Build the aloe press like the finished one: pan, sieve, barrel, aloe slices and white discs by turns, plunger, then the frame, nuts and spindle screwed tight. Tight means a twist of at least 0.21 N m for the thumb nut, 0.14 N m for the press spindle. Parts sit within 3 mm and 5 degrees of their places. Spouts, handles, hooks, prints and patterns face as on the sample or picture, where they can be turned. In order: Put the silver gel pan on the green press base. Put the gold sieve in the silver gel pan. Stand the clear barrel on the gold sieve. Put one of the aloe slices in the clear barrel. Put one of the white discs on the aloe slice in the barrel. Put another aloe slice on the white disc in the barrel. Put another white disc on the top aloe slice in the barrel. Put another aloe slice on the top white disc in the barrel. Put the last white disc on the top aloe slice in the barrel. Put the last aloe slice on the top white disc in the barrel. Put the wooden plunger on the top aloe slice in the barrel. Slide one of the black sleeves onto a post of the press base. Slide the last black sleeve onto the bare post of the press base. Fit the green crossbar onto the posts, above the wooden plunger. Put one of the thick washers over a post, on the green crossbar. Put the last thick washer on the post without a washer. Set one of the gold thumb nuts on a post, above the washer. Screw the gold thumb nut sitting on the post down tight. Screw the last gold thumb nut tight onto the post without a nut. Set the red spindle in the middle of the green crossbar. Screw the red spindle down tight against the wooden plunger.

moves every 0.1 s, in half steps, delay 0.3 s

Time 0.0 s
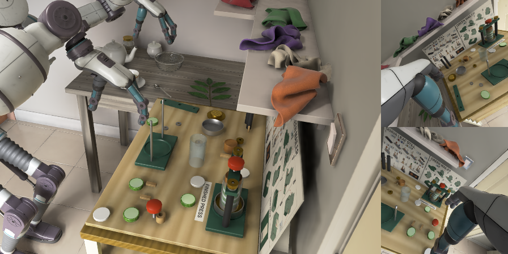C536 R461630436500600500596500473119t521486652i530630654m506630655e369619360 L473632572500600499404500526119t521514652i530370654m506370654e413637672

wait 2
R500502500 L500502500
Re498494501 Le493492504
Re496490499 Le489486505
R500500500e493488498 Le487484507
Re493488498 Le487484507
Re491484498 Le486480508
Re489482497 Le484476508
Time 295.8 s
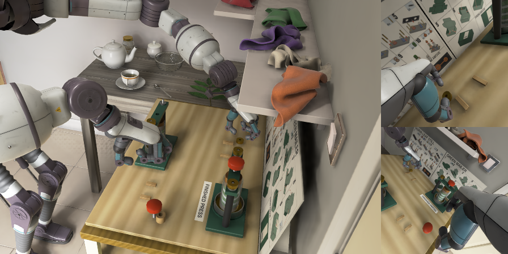C536 R479657415502600501599497512029t524524634i525592635m508554593e354609351 L563703511501600498417502555022t524471633i525413635m509445593e471618614

L500528502500498500500
L500522502
L500516500
L500508500
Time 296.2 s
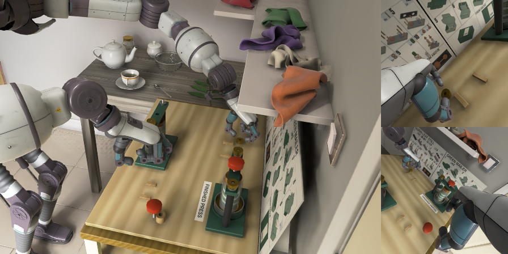C536 R479657415502600501599498512029t524524634i525592635m508554593e354609351 L563707512502600499416502554022t524471633i525413635m509445593e471620613

hold
hold
hold
hold
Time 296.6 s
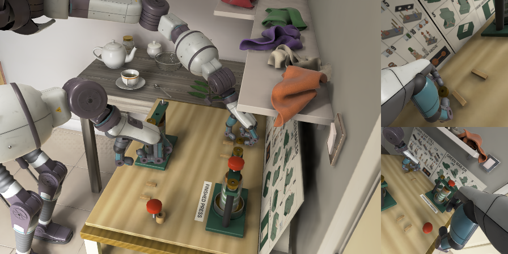C536 R479657415502600501599498512029t524524634i525592635m508554593e354609351 L563710512502600499416502554022t524471633i525413635m509445593e470622613

Lt500499500i500502500
Lt500496500i500505500
hold
Lt500496500i501505500
Li501505500
Lt500498500i501505500
Lt500501500i499500500
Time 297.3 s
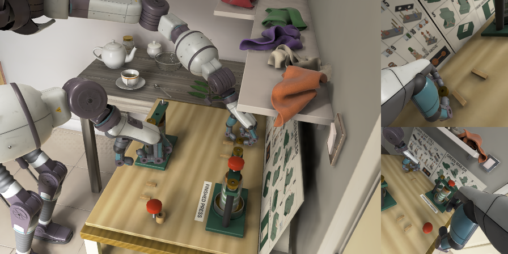C536 R479657415502600501599498512029t524524634i525592635m508554593e354609351 L563710512502600499416502554018t524469633i525416635m509445593e470622613

Lt500498499i500503499m500500499
Lt501493498i501507497m500501496
Lt501490496i502510495
L500498500m500500496
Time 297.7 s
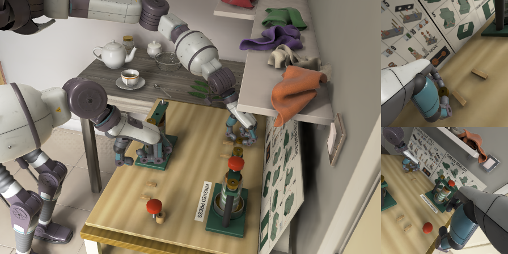C536 R479657415502600501599498512029t524524634i525592635m508554593e354609351 L563710512502600499416502554014t524467633i526421635m509445593e470622613

L498488498t501489496i502510496m500500496
L494474499500498500500m500500496e500480508
L476458501500492500500m500500496
L455446502500488500500m500500496
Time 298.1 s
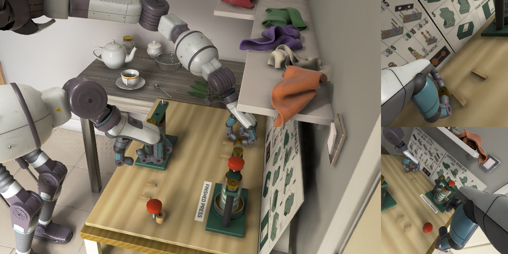C536 R479657415502600501599498512029t524524634i525592635m508554593e354609351 L563710512502600499416502554011t524465632i526422634m509446589e470622613

L438436500500484500500
L426430500500482500500m500500496e486468540
L420428498500480500500e486466538
L418430498500480502500e487470534
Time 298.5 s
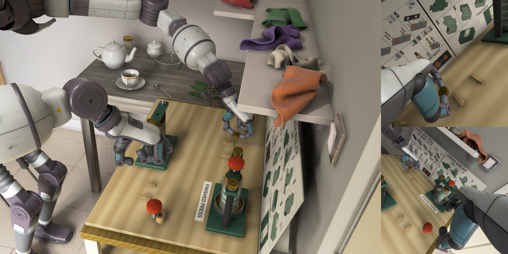C536 R479657415502600501599498512029t524524634i525592635m508554593e354609351 L558702512502600499413503549010t524464633i527422635m509446583e469618617

L416434498502480502500m500498499e491474523
L416434498502480502500e492472520
L414436499500480502500e493472516
L411440497500480502500e496476509
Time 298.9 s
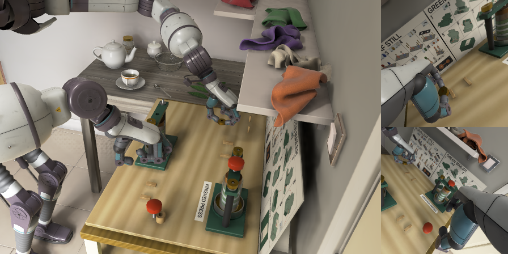C536 R479657415502600501599498512029t524524634i525592635m508554593e354609351 L541687512503600498407504536010t524464633i527422635m509446579e466612626

L411440497502480502500e499474504
L409444498503480503500e502474500
L407446498503480503500e505476495
L407448496502480502500e509476486
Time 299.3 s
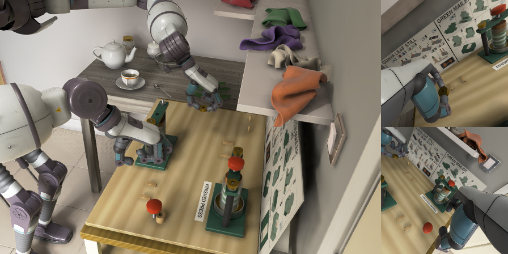C536 R479657415502600501599497512029t524524634i525592635m508554593e354609351 L522673512504600499402504521011t524464633i527422635m509444579e464606631

L409456496502482502500e511478483
L417464496503484503500e512480479
L436474496503488503500e512486479
L456486496502492502500e510492481
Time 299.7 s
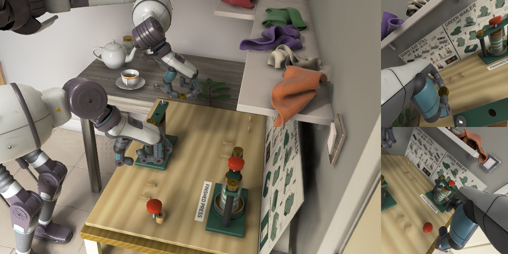C536 R479657415502600501599498512029t524524634i525592635m508554593e354609351 L502662512504600499400504506011t524464633i527422635m509444579e465601630

L479496499e506496490
L496498499500498502500
hold
hold
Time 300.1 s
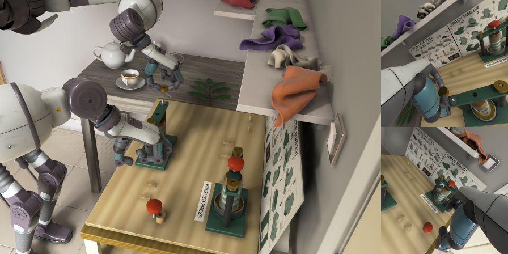C536 R479657415502600501599498512029t524524634i525592635m508554593e354609351 L488656511503600500400503498011t524464633i527422635m509444579e466599626

L500516500502500502500
L500530500
L500536500
L502532500
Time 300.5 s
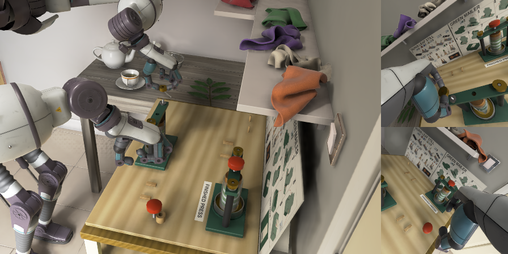C536 R479657415502600501599498512029t524524634i525592635m508554593e354609351 L487655511503600500400503496011t524464633i527422635m509444579e467598626

L500520500
hold
hold
hold
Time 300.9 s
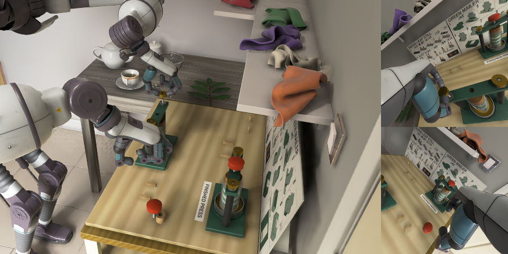C536 R479657415502600501599498512029t524524634i525592635m508554593e354609351 L487662511502600501400502496011t524464633i527422635m509444579e467602625

L502500500
L502504500
L502508502
L500510502
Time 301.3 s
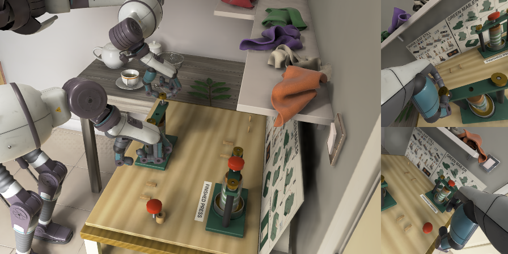C536 R479657415502600501599497512029t524524634i525592635m508554593e354609351 L487663511502600501400502496011t524464633i527422635m509444579e467603625

L500508500t502490497e500498500
L500508498e500498502
L500508498
L500510500
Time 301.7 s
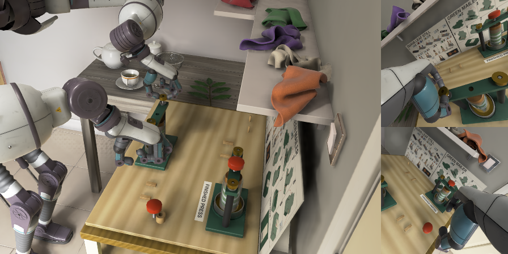C536 R479657415502600501599498512029t524524634i525592635m508554593e354609351 L487665512502600501400502496011t524464633i527422635m509444579e467604625

L500508500
R500500500 L500500500
hold
hold
